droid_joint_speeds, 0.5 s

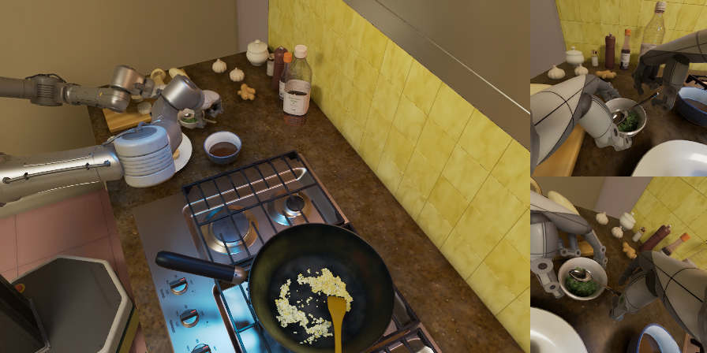R joints 86 51 -96 101 52 -41 68, 742 -101 958, 4 4 -100, 92 38 5, 13, tips 16 31 122, 18 72 124, 6 47 80, -11 44 71. L joints 44 27 -48 102 19 -57 88, 715 -30 941, 16 -63 -76, -99 -10 -12, 76, tips 11 -5 134, 26 -100 136, 6 -94 135, -11 -47 60. Torso joints 711. Camera 285 -993 1814, 40 52 -76, 79 -61 1

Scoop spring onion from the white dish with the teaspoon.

[0.00, 0.00, 0.00, 0.00, 0.00, 0.00, 0.00, 0.87, 0.000, 0.000, 0.000, 0.000, 0.000, 0.000, 0.000, 0.000, 0.000, 0.000, 0.000, 0.000, 0.00, 0.00, 0.00, 0.00, 0.00, 0.00, 0.00, 0.41, 0.000, 0.000, 0.000, 0.000, 0.000, 0.000, 0.000, 0.000, 0.000, 0.000, 0.000, 0.000, 0.000]
